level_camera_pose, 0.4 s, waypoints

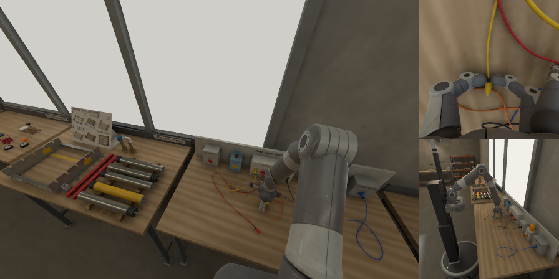R 323 894 486, 4 100 7, 46 -8 89, 9, tips 0 -18 157, 30 124 158, 0 14 161, -30 126 156. Base. Camera 899, 0 64 77, 100 0 0
R581724372504600507546492589009t500500500i500500500m500500500r500500500 B500500500

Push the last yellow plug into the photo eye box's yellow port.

R581724372504600507545492589001t500501500i500501500m500494499r500499501
